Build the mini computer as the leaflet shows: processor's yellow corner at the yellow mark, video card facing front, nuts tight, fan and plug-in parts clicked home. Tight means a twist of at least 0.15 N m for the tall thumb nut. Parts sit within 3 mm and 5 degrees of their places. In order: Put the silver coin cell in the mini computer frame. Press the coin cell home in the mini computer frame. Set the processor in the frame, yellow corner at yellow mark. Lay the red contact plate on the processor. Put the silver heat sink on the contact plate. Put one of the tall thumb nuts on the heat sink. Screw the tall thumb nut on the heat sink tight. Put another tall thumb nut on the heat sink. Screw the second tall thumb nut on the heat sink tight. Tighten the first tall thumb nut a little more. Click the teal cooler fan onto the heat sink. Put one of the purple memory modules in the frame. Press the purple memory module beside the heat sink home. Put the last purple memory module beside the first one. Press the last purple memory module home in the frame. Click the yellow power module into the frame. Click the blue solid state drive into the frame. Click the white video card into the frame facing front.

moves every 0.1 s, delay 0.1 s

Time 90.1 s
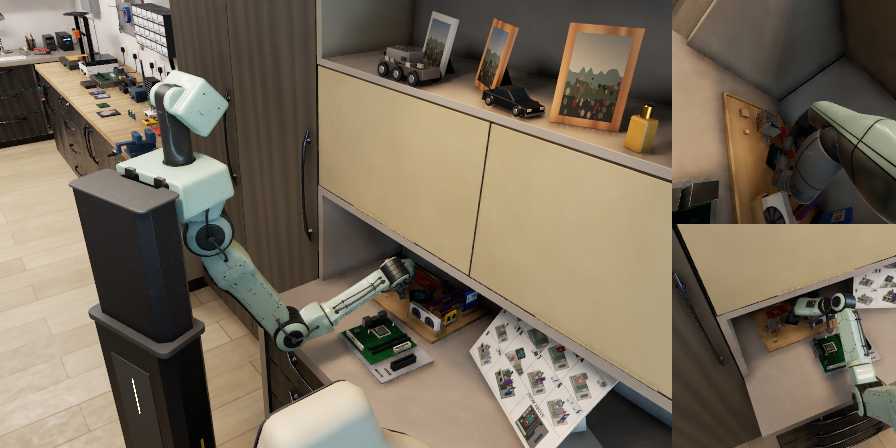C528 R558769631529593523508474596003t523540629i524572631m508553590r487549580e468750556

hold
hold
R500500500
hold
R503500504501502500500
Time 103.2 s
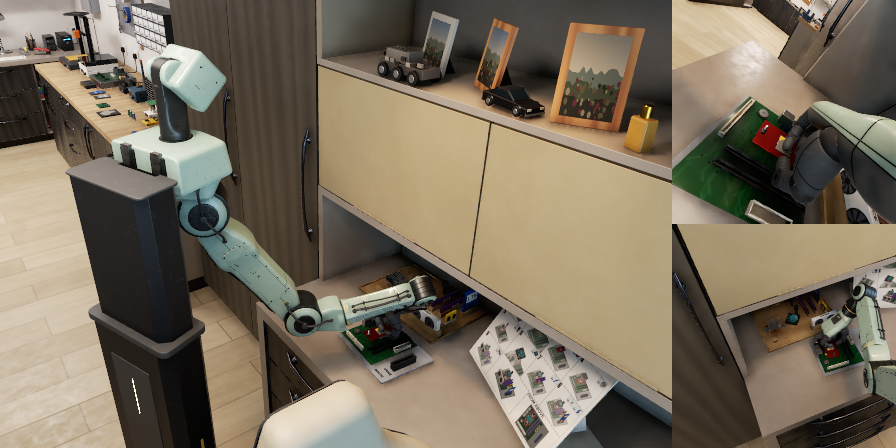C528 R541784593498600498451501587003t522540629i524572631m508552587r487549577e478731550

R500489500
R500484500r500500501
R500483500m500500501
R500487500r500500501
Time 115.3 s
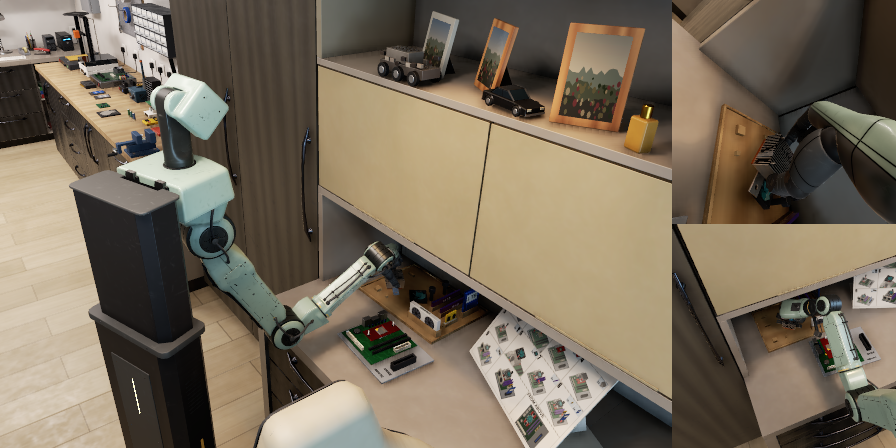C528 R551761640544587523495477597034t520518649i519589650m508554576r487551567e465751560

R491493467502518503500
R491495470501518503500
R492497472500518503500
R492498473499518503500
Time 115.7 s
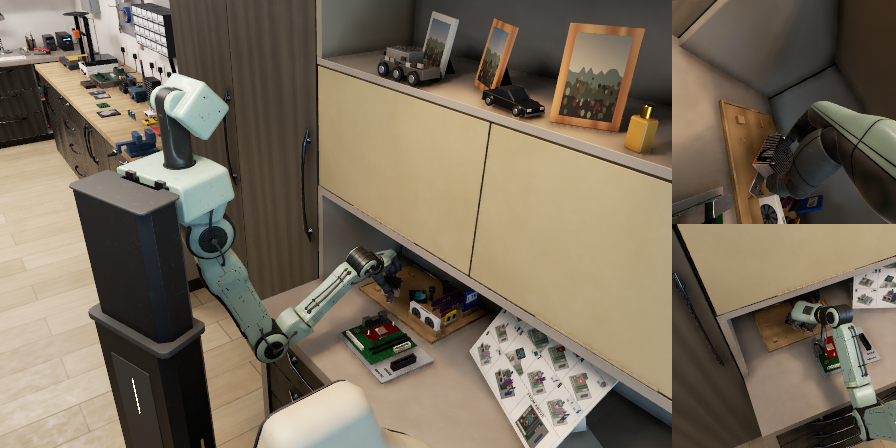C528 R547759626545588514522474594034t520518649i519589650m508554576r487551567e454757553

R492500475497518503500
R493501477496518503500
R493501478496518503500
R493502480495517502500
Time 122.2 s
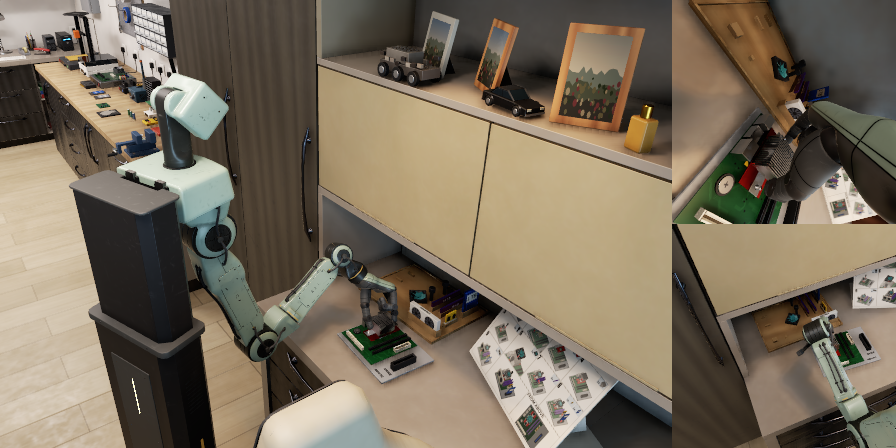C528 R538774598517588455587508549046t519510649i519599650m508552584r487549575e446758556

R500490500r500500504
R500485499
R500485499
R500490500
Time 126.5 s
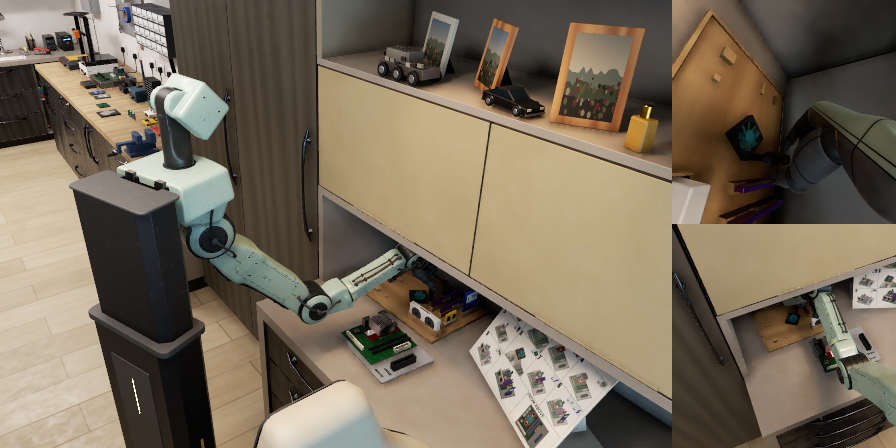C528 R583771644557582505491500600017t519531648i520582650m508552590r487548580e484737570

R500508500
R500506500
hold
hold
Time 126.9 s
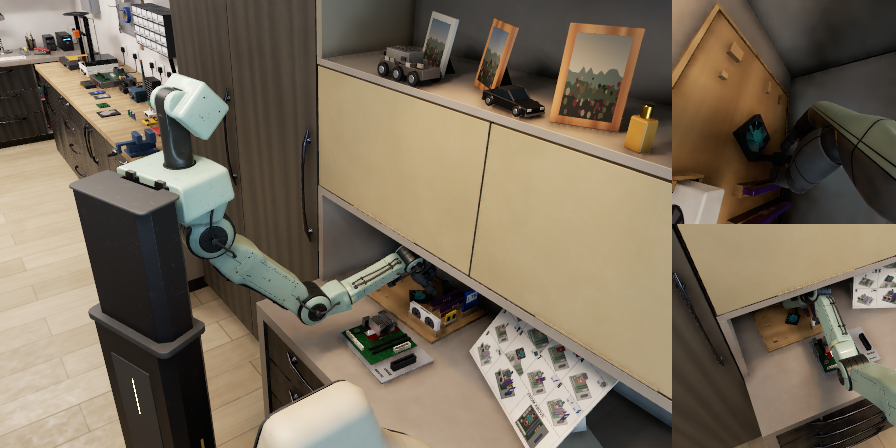C528 R583775644557582505491500600017t519531648i520582650m508552590r487548580e483737570

hold
Rt500503500i500498500
Rt500505500i500497500
hold
Rt500504500i500497500
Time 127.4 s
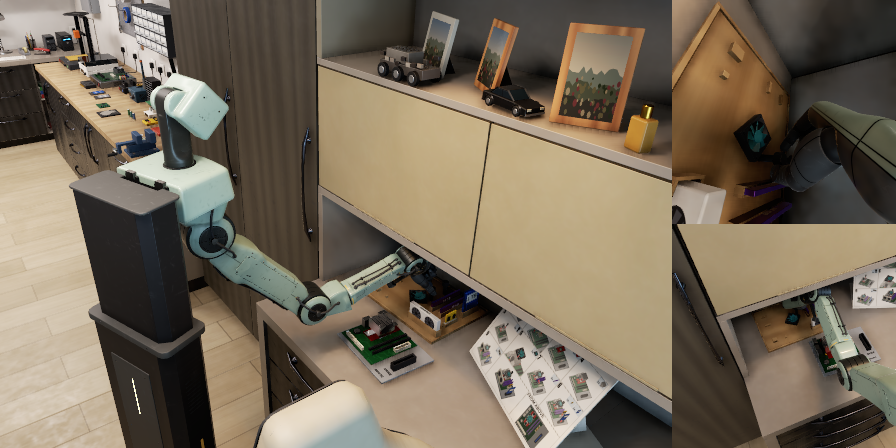C528 R583775644557582505491500600013t519534648i520580650m508552590r487548580e483737570

Rt500503500i500497500
Rt500503500i500497500
Rt500504500i500497500
Rt500499500i500497500
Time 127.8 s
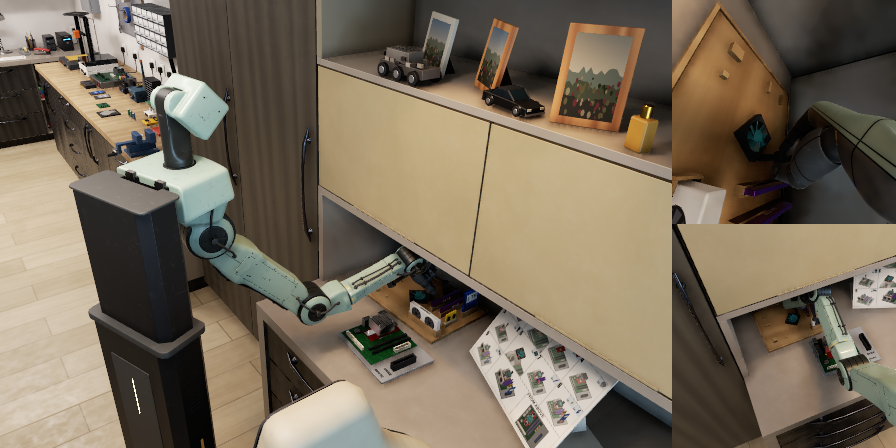C528 R583775644557582505491500600008t519537649i521577650m508552590r487548580e483737570

Rt500502499r500500499
Rt501509497i501492497m500500497r500500497
Rt502517495i502486495m500499496r500500496
Rt502517495i503485495r500500496
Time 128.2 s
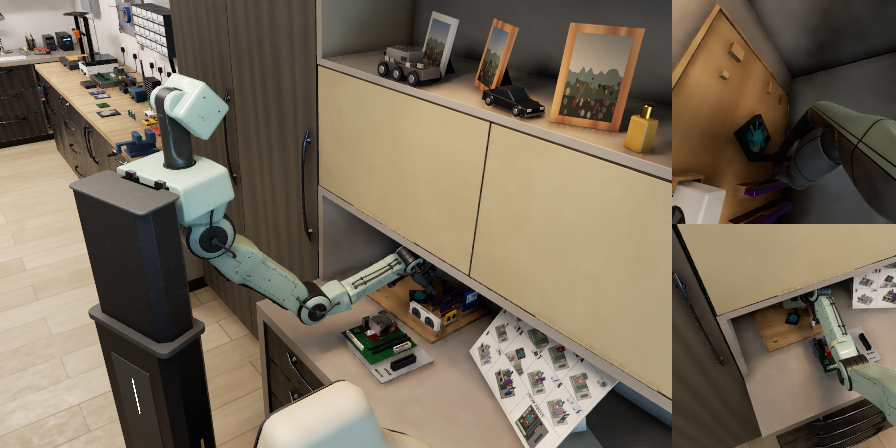C528 R583775644557582505491500600006t520538648i521575649m508552587r487548577e483737570

Ri502486496m500500496r500500496
Rm500500496r500500497
Rm500500496r500500497
Rm500500496r500501497
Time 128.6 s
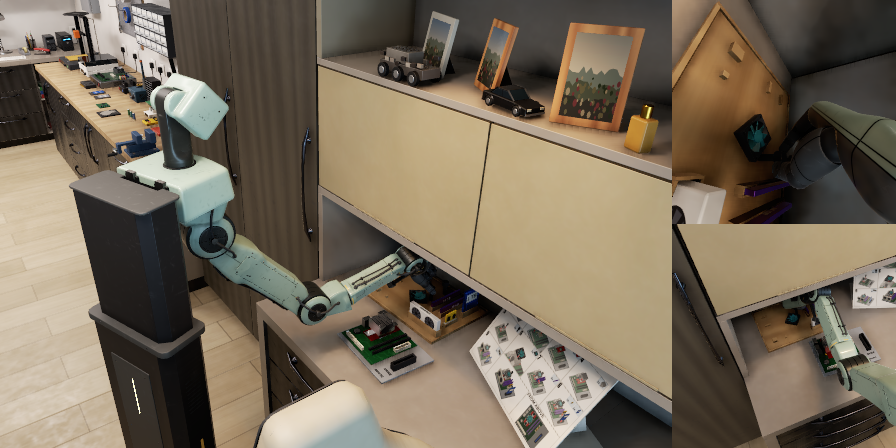C528 R583775644557582505491500600005t520539648i521575649m508552582r487548573e483737570

hold
R500498500m500500496r500501497
R500495500
R500491500m500501498r500501498
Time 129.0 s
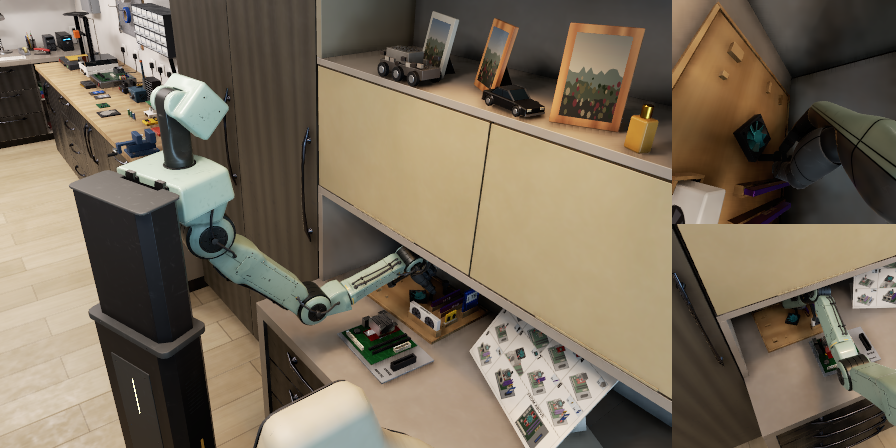C528 R583775644557582505491500600005t520539648i521575649m508552578r487550570e483737570

R500489500
R495486495502499500500m500502499r500502499
R488483488506498500500
R479483479508496501500
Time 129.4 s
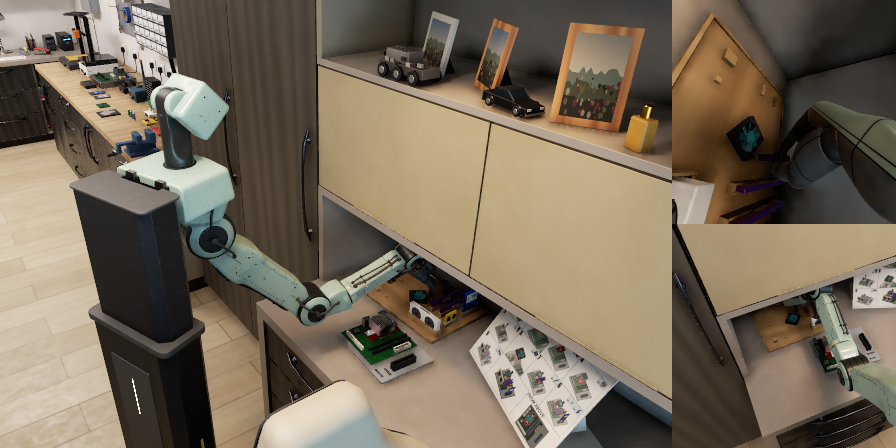C528 R582769643557582507490498600006t520539648i521575649m508553576r487551568e483738569

R471483471509495502500
R466484467508494502500
R464486466505495503500
R464488466502496503500
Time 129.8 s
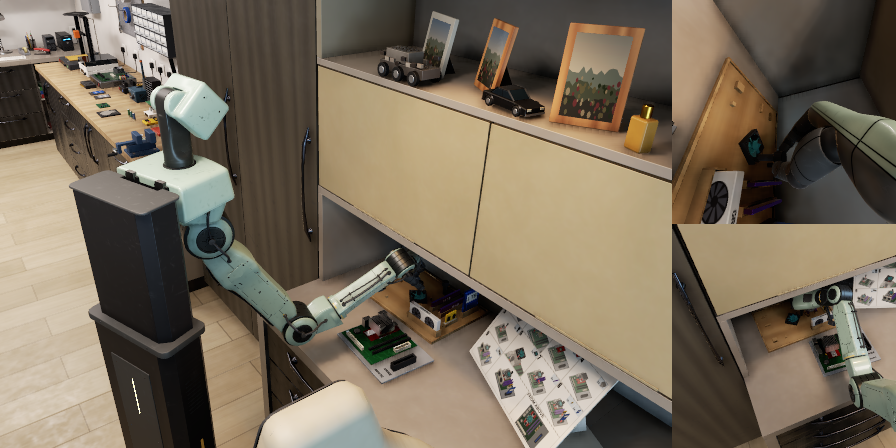C528 R569761631555581522483485597006t520539648i521575649m509554576r487552568e474747559

R464490466499496503500
R464490466498497503500
R464491466497498502500
R463492466495498501500
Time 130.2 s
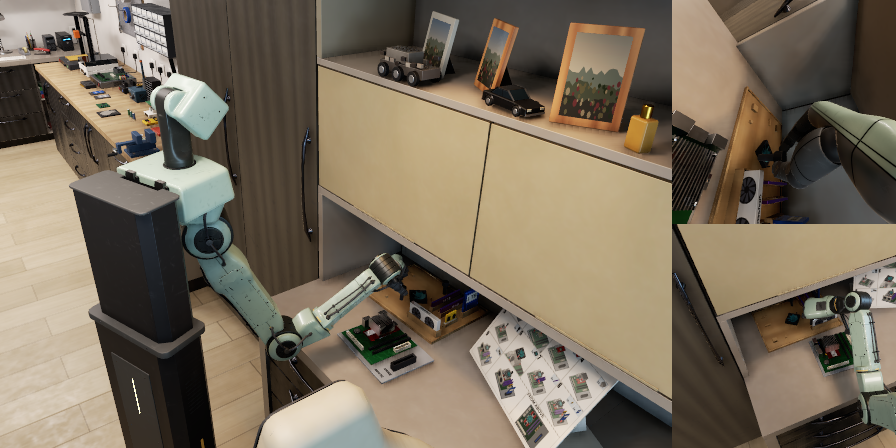C528 R553757616551583524479485597006t520539648i521575649m509554576r487552568e465753551

R463493466494497500500
R463496465494498499500
R463499464494498498500
R467507467494499497500
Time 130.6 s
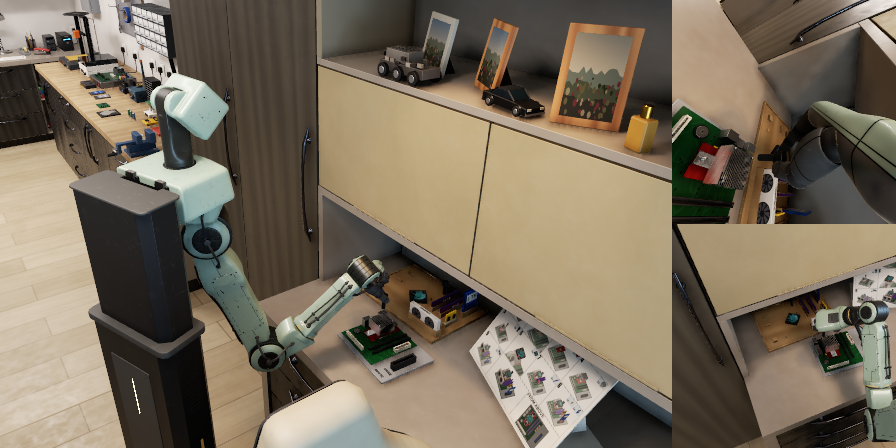C528 R536754601552583519476493597006t520539648i521575649m509554576r487552568e454758545

R474518474495499497500
R483524483496499498500
R492522492
R498514498
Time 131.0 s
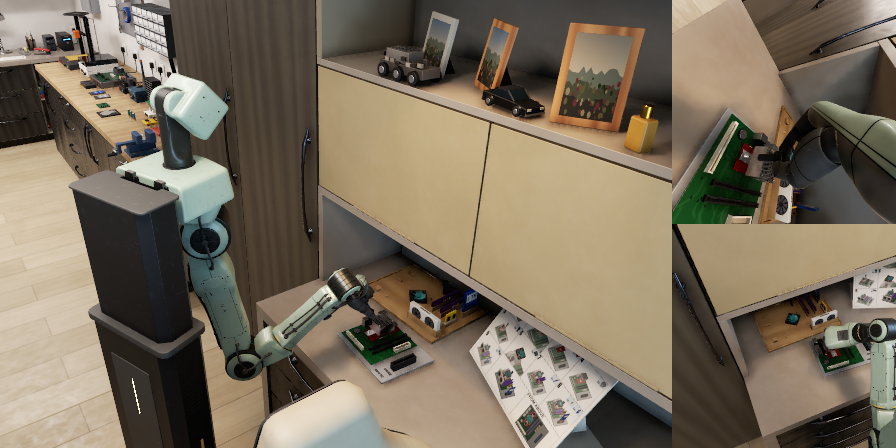C528 R527761591556582515474500597006t520539648i521575649m509554576r487552568e439761541

R500506500
hold
hold
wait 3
R500502499501500502500
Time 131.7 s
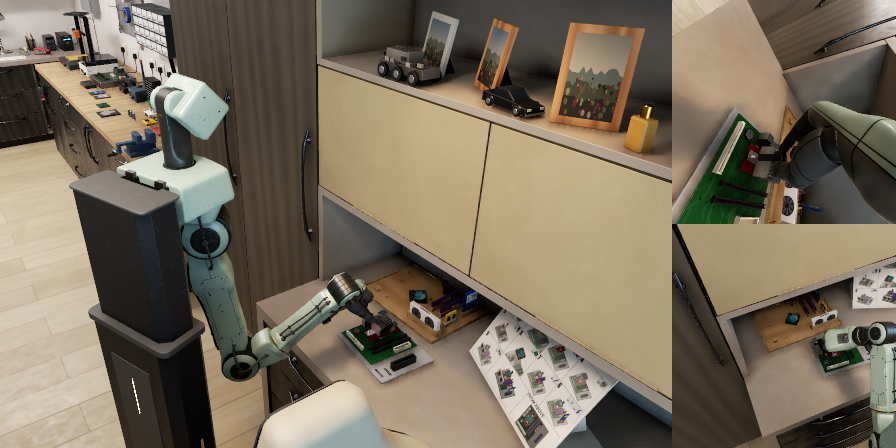C528 R527764591555582515474500597006t520539648i521575649m509554576r487552568e437762540

R500505498503501503500
R501506498
R500506499
hold
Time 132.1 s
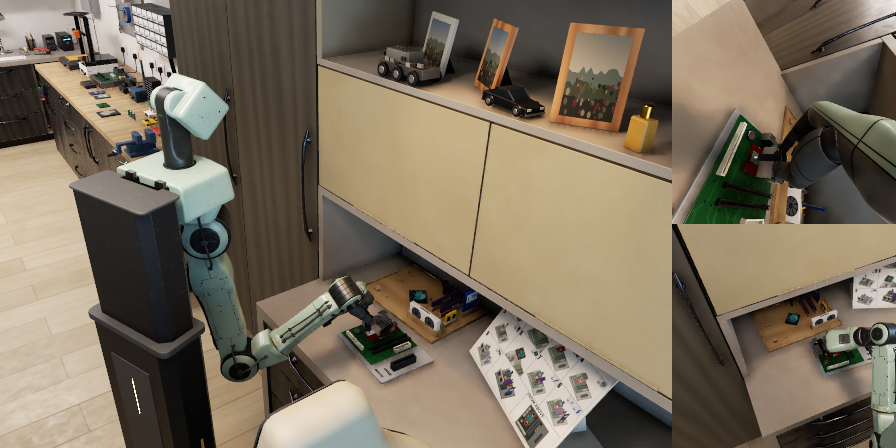C528 R527766590553583517475497597006t520539648i521575649m509554576r487552568e436762540

hold
hold
R500502500
R500503500
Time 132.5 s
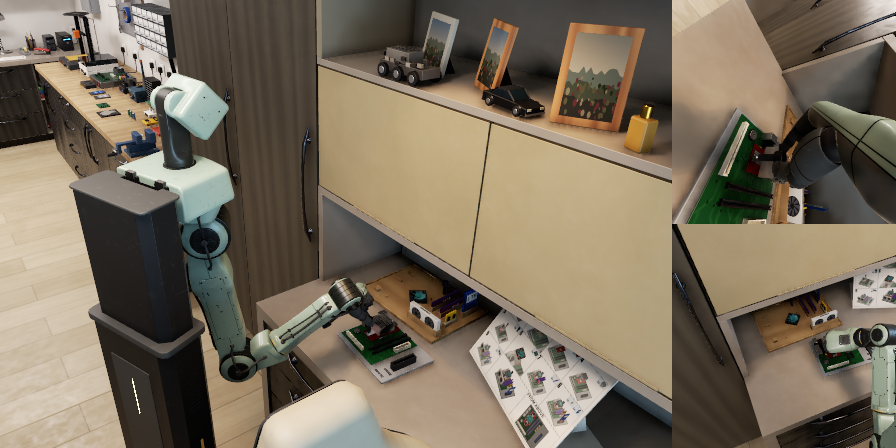C528 R527767590553583517475497597006t520539648i521575649m509554576r487552568e435762540

R500502500
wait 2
Rt501508498i501493498
Rt500501500i500499500
Rt500499500i500501500
hold
Rt500499500i500501500
Ri500501500
Rt500497500i499503500
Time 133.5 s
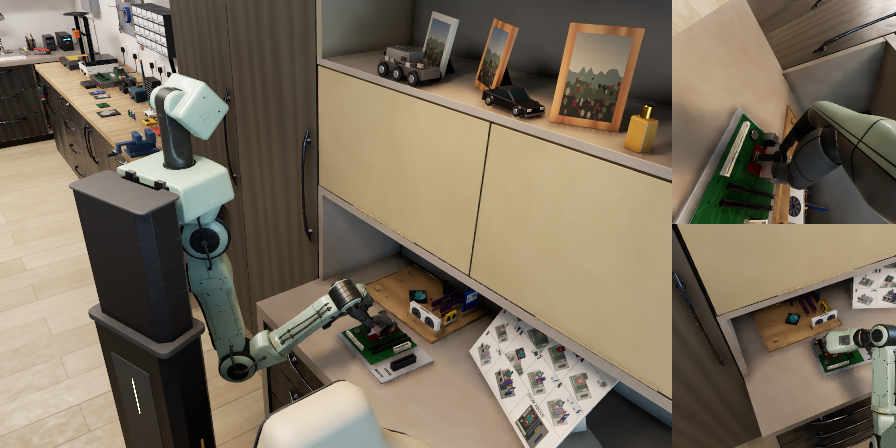C528 R527767590553583517475497597010t519536648i521577650m509554576r487552568e435762539

hold
Ri500501500m500500501r500500501
Rt500498500i500501500m500499506r500498505
R500500500500501501500t500498500m500500507r500497508
R501499501500504504500i500501500r500497508
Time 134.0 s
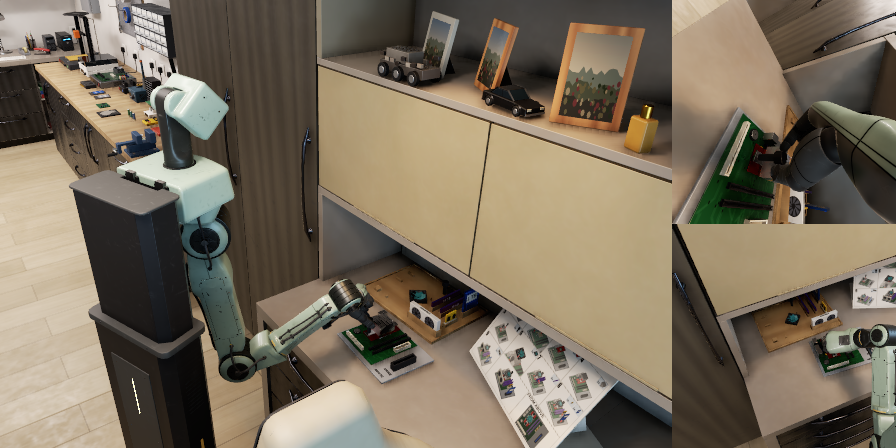C528 R527767590553583516475497597014t519533648i520580650m509553580r487550571e435762539

R501499501501508507500m499501505r500499506
R501499501501511509500t500499500m499500503
R501499501501513510500m500500503r500500502
R502499501501514511500m500500502
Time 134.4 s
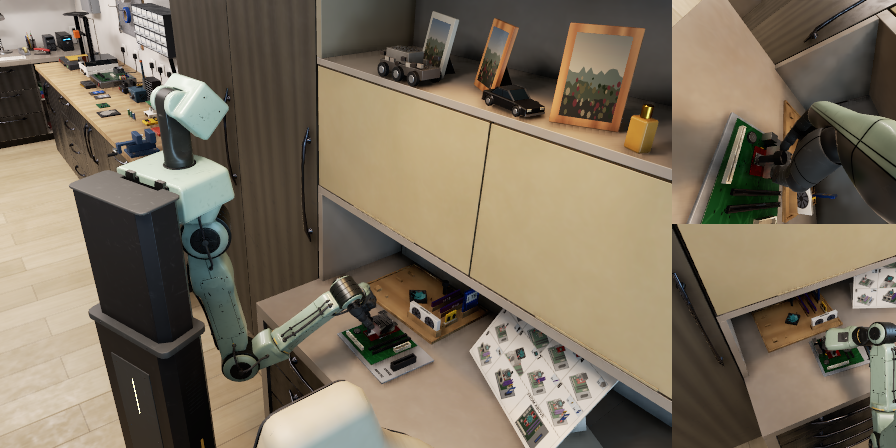C528 R527767590544589510492493599016t519532648i521581650m508553586r487549579e438761540

R502499502501514511500m500500502
R502499502501514511500m500500502
R502499501501514512500
R502499500501514512500m500499502
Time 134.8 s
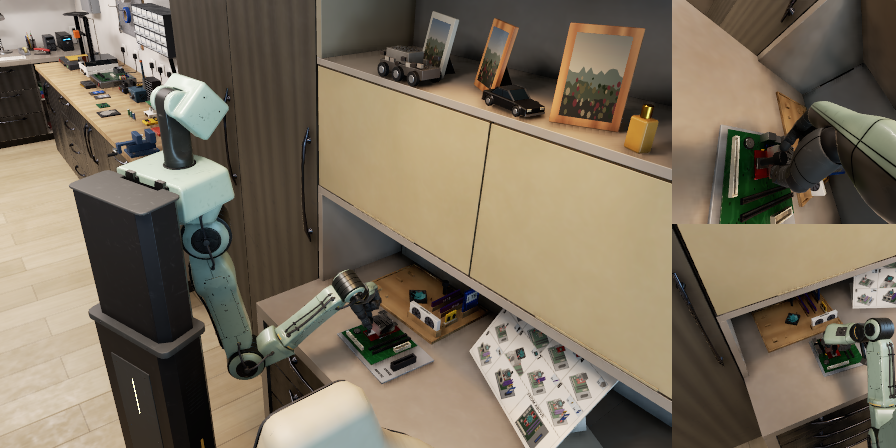C528 R527767591531595504512492599016t519532648i521581650m508553588r487548579e440761541

R503499501500514511500
R503499501500514511500
R502500501501514512500
R502499501501514511500
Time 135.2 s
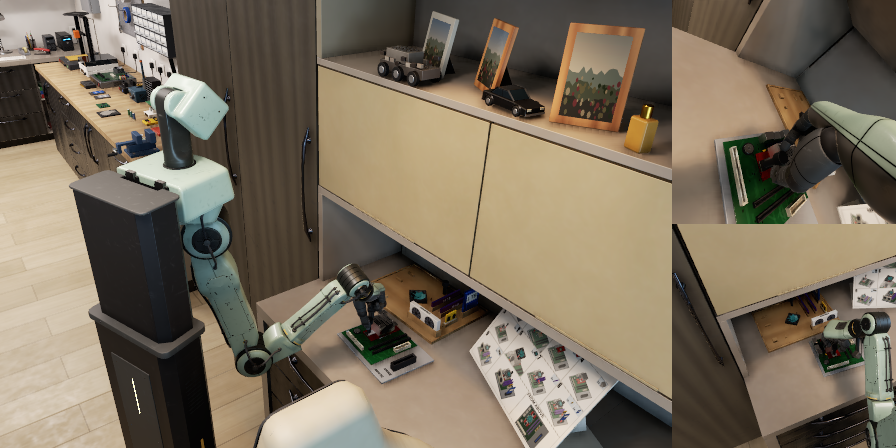C528 R527767591514599500534495594016t519532648i521581650m508552589r487548579e445760543

R502499500501512509500
R502500500501509507500
R501500500500506505500
hold
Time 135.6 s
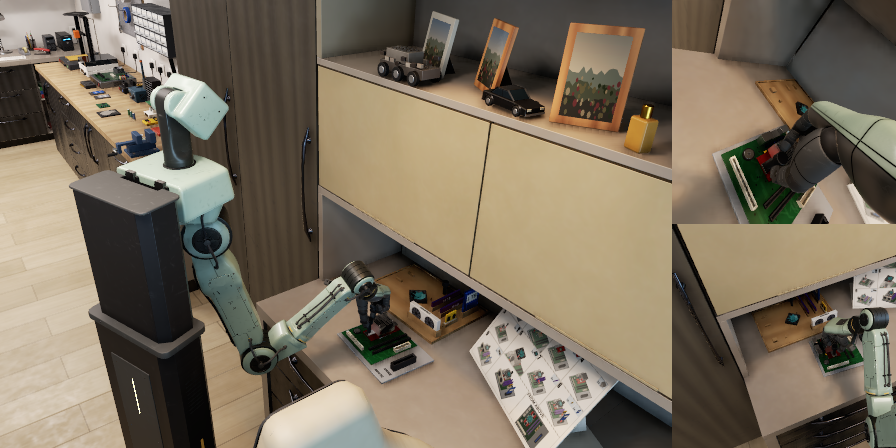C528 R528767591500600500549500587016t519532648i521581650m508552589r487548579e449759544

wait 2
Rt500502500i500498500
Rt500504500i500496500
hold
Rt500503500i500496500
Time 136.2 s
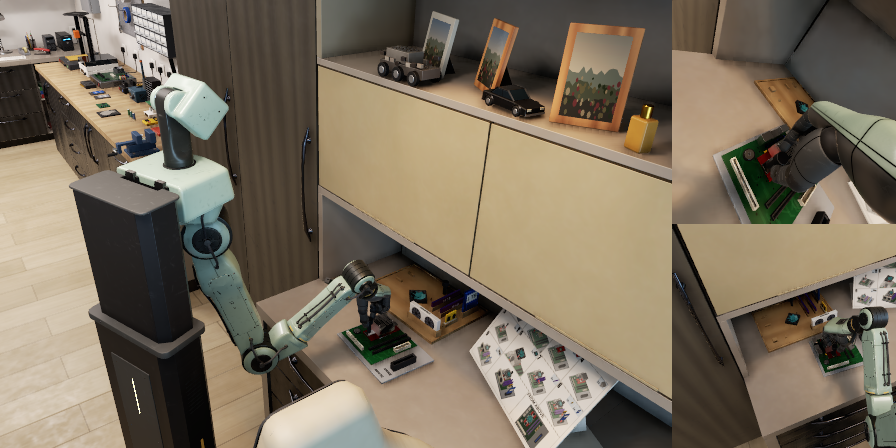C528 R528767591500600500550500587013t519533648i521579650m508552589r487548579e449759544

Rt500498500i500496500
Rt500498500i500496500
Ri500496500
Rt500503500i500498500
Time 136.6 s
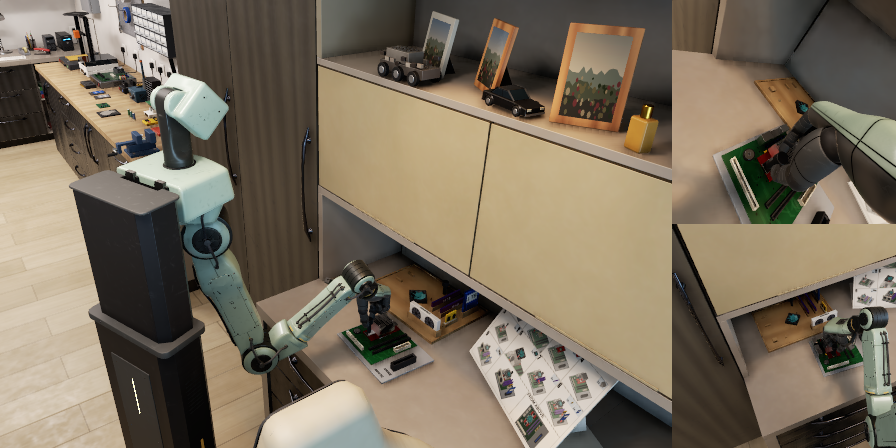C528 R528767591500600500550500587011t519533648i521574650m508552589r487548579e449759544

Rt501509499i501493498m500500497r500500498
Rt501514497i502488496m500499496r500500496
Rt501514496i502487495
Rt501515496i502485495m500500496r500500496
Rm500500496r500500497
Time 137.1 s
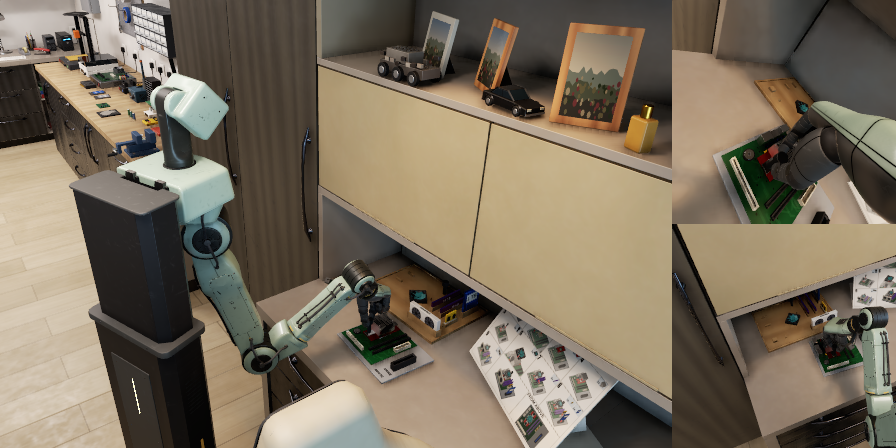C528 R528767591500600500550500587007t519536648i521573650m508552586r487548576e449759544

Rm500500496r500500497
Rm500500496r500501497
hold
Rm500500496r500501497
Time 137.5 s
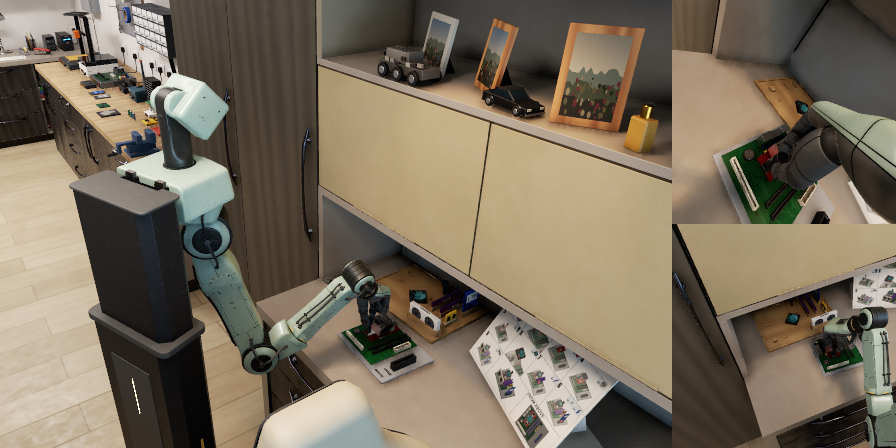C528 R528767591500600500550500586007t519537648i521573650m508552581r487549572e449759544

hold
Rm500501497r500501498
hold
Rm500502499r500502499
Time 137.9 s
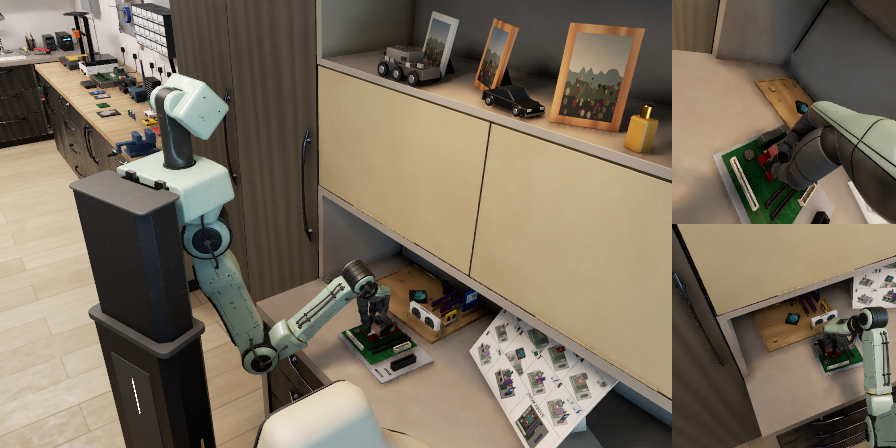C528 R528767591500600500550500586008t519537648i521573650m508554576r487551568e449759544

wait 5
Rt501508498i501492498m500500501r500500501
Rt500496500i500504500m500500503r500499502
Rt498495500i502504500r500499503
Rt493498500i507502500m500500503r500499503
Rt487503500i512497500m500500503r500500503
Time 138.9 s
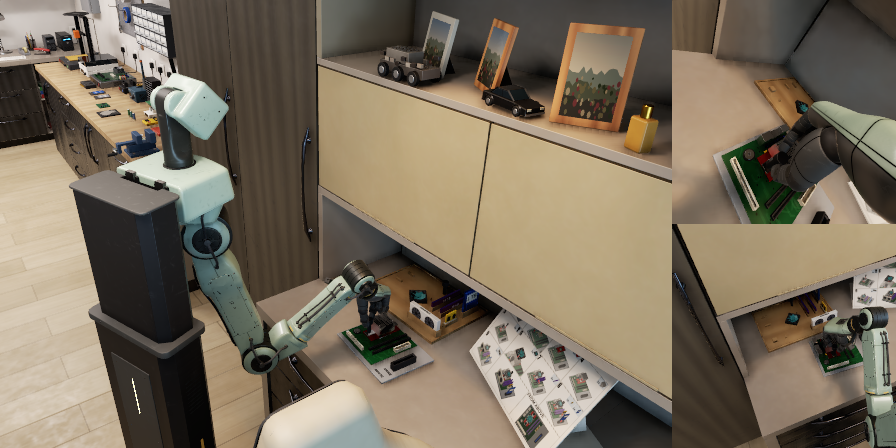C528 R528767591500600500550500587013t518533648i522576650m508554579r487551570e449759544

Rt485507500i513493500
Rt491509500i509492500m500500502r500500502
Rt500510500i501491499
Rt509513499i494487497m500500501
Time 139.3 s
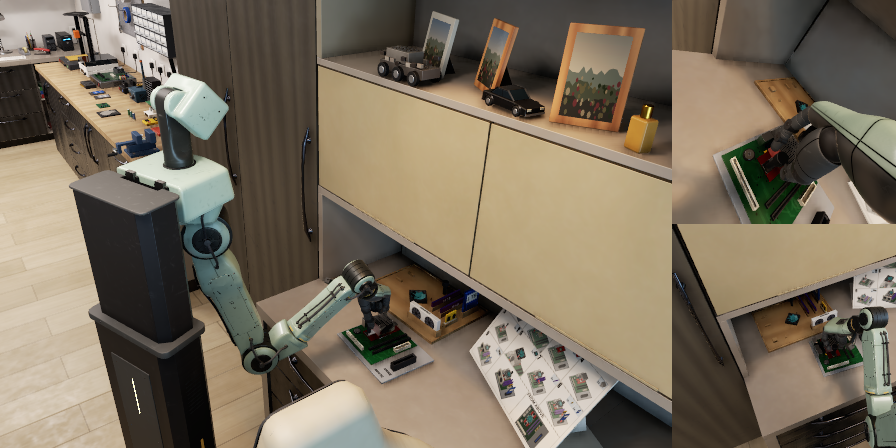C528 R528767591500600500550500587002t503540649i537569650m508554582r487551573e449759544

Rt512514498i492485495m500500501r500500501
Rt514509499i494490496
Rm500500501
Rt514510498i495490495
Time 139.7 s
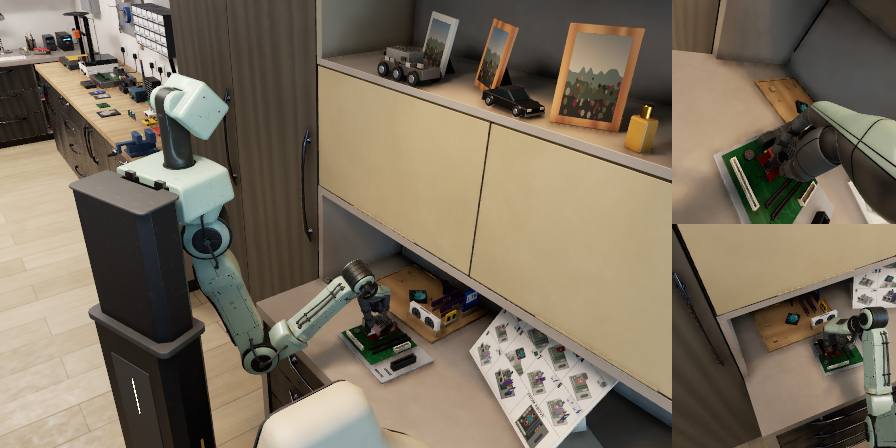C528 R528767591500600500550500587000t506542649i533566650m508554583r487551574e449759544

Rt514511497i495490495
Rt514512496i494489494m500500501
Rt514513495i494488494
Rt513515495r500500501
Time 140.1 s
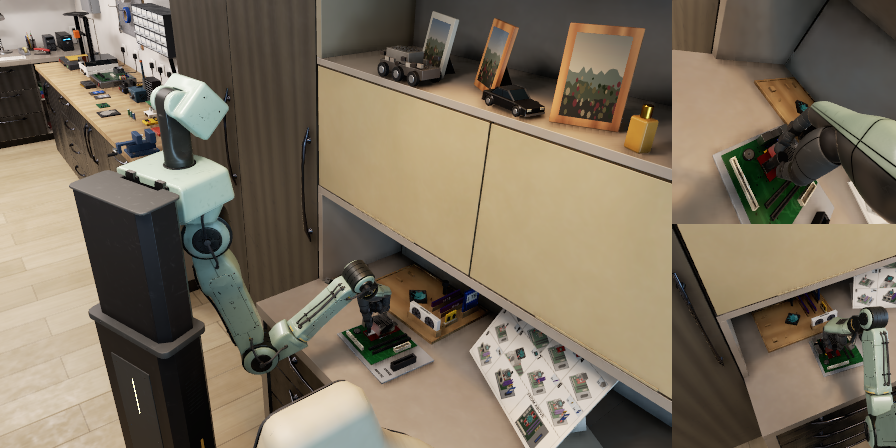C528 R528767591500600500550500587005t512538649i528570650m508554584r487551574e449759544

Rt512516495i497486495
hold
Rt503499499i498502500
Rt501496500i500505500
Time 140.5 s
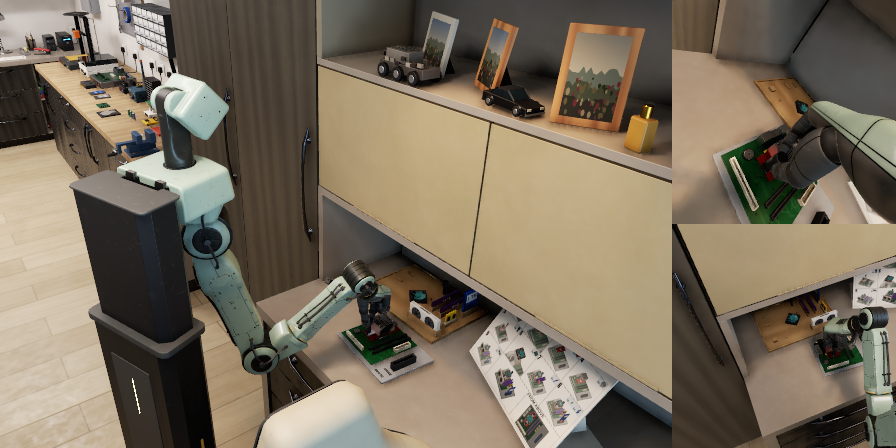C528 R528767591500600500550500587008t519536649i522572650m508554584r487551575e449759544

hold
Rt495498500i504502500
Rt489502500i510498500
Rt485506500i513494500
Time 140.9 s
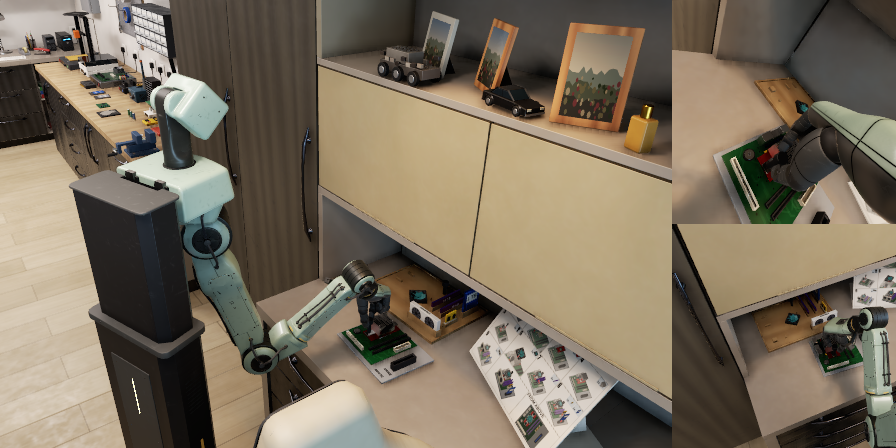C528 R528767591500600500550500587013t516533649i524577650m508554584r487551575e449759544

Rt487508500i511492500
Rt496509499i504492499
Rt506512499i497489497
Rt513515498i493485495
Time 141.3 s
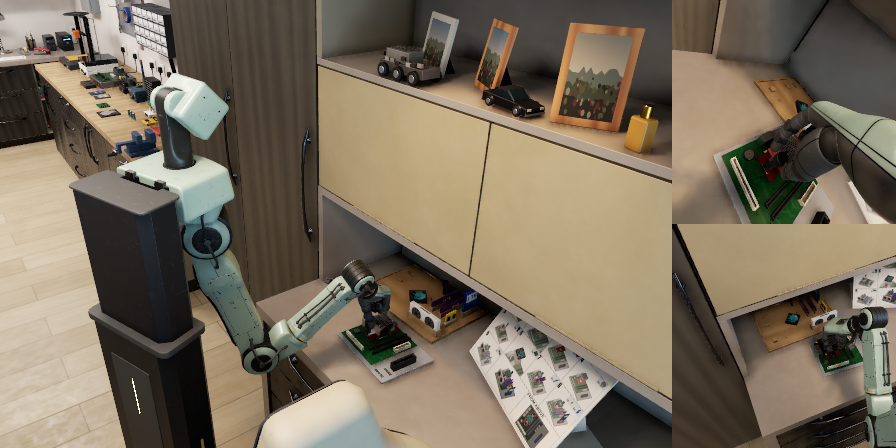C528 R528767591500600500550500587000t503542649i536567650m508554584r487551575e449759544

Rt515509499i494489496
hold
Rt514509498i494490496
Ri494490495
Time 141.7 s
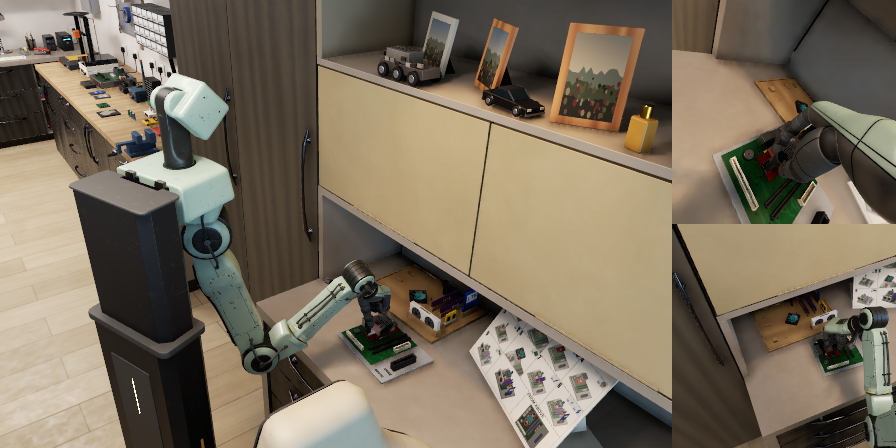C528 R528767591500600500550500587000t507541649i534566649m508554584r487551575e449759544

Rt514512497i494490495
Rt514513496i494489495
Rt514515495i494488495
Rt513516495
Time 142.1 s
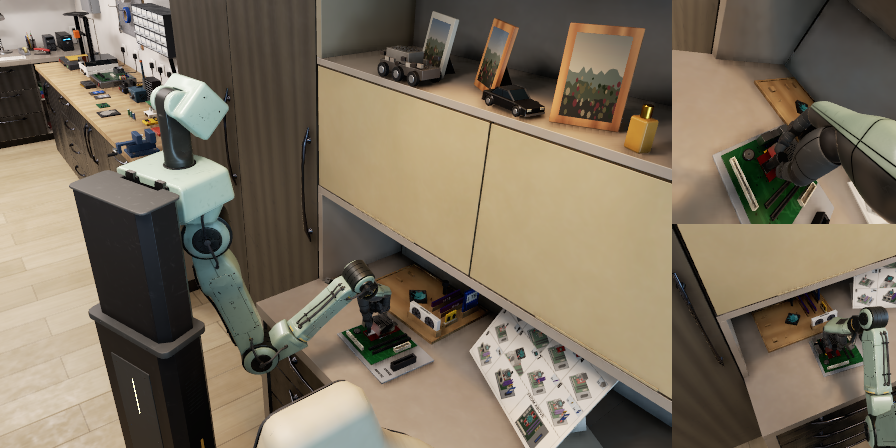C528 R528767591500600500550500587005t512538649i527570650m508554584r487551575e449759544

Ri498486495
Rt504500499i498501500
Rt502498499i498504500
Rt501496499i499505499
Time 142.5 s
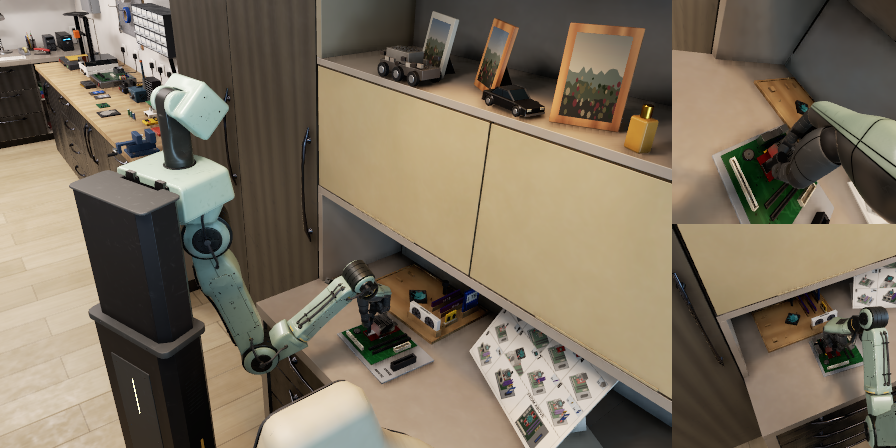C528 R528767591500600500550500587009t518535649i522573650m508554584r487551575e449759544

Rt498497500i502503500
Rt492500500i508500500
Rt487505500i513496500
R500500500t486508500i513493500
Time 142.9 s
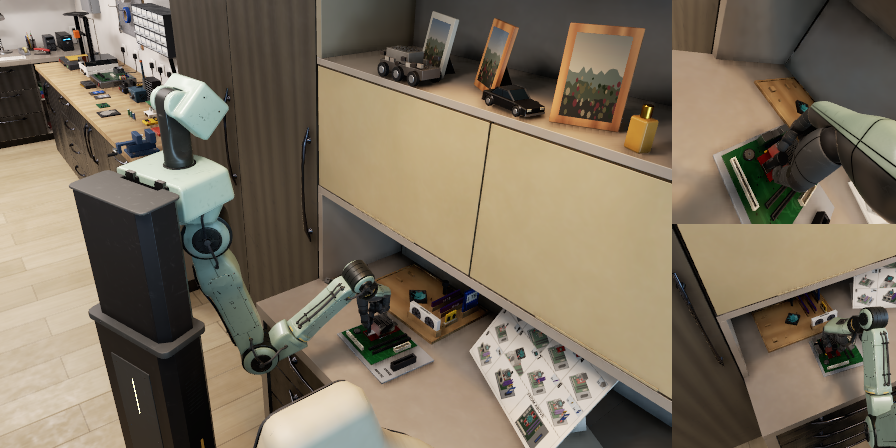C528 R528767591500600500550500587013t513533649i527576650m508554584r487551575e449759544

Rt492509500i507492500
Rt502511499i499490498
Rt511514499i494486496
Rt513514498i493485495
